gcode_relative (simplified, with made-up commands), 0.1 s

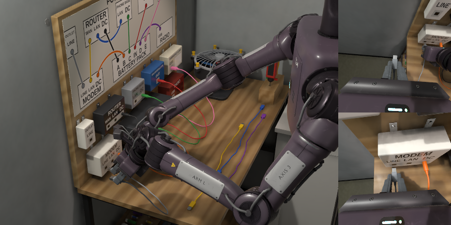R 684 -146 62, 56 -18 -81, -31 -95 -1, 14. L 623 44 176, 54 -17 -82, -30 -95 0, 14. Base. Camera 317 1175 1085, 11 -86 -50, -99 -13 -1

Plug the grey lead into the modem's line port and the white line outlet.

T1 G91 G1 X1.9 Y-1.0 Z0.2 A0.0 B0.0 C0.0 S0.0
T2 G91 G1 X0.0 Y0.0 Z0.0 A0.0 B0.0 C0.0 S0.1
